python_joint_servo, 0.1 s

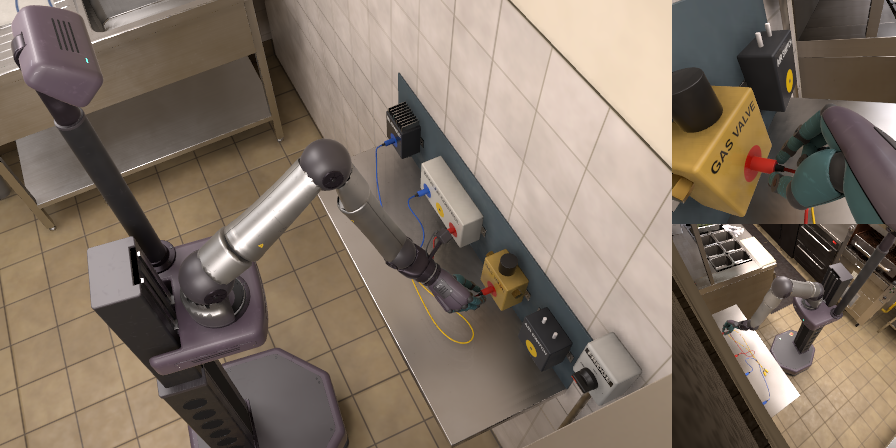R joints -10 57 -12 102 55 -35 45, 650 -96 120, 71 7 -70, 11 -99 1, 3, tips 14 34 124, 16 60 125, 6 44 71, -10 41 62, -22 39 56. Torso joints 831. Base. Camera 239 -714 1541, 8 54 -84, 96 -27 -9
arm.servo_j([-0.168, 0.995, -0.206, 1.785, 0.966, -0.606, 0.789])
arm.gripper.move(0.003)
arm.move_thumb(0.014, 0.034, 0.124)
arm.move_index(0.016, 0.060, 0.125)
arm.move_middle(0.006, 0.044, 0.071)
arm.move_ring(-0.010, 0.041, 0.062)
arm.move_little(-0.022, 0.039, 0.056)
torso.move(0.831)
base.move(0.000, 0.000, 0.000)

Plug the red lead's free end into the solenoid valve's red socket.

arm.servo_j([-0.156, 0.965, -0.199, 1.830, 0.911, -0.617, 0.821])
arm.gripper.move(0.007)
arm.move_thumb(0.015, 0.031, 0.125)
arm.move_index(0.015, 0.063, 0.125)
arm.move_middle(0.006, 0.044, 0.073)
arm.move_ring(-0.010, 0.041, 0.064)
arm.move_little(-0.022, 0.039, 0.057)
